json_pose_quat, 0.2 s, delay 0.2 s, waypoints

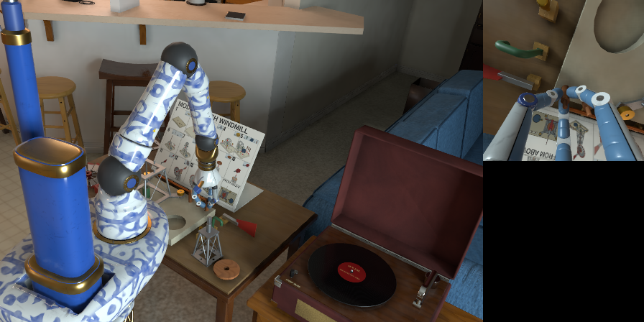R 402 -100 66, 3 -5 -100, 40 91 -3, 8, tips 0 -9 146, 12 7 146, -11 7 146. Base. Camera -779 -643 1009, 81 30 -51, 39 -92 8
{"arm": {"position": [0.402, -0.100, 0.066], "rotation": [0.018, 0.206, 0.978, -0.019], "gripper": 0.008, "thumb": [0.000, -0.009, 0.146], "index": [0.012, 0.007, 0.146], "middle": [-0.011, 0.007, 0.146]}, "base": [0.000, 0.000, 0.000]}

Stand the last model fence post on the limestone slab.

{"arm": {"rotation": [0.024, 0.207, 0.978, -0.016], "gripper": 0.014, "thumb": [0.000, -0.013, 0.146], "index": [0.015, 0.009, 0.147], "middle": [-0.014, 0.009, 0.147]}}
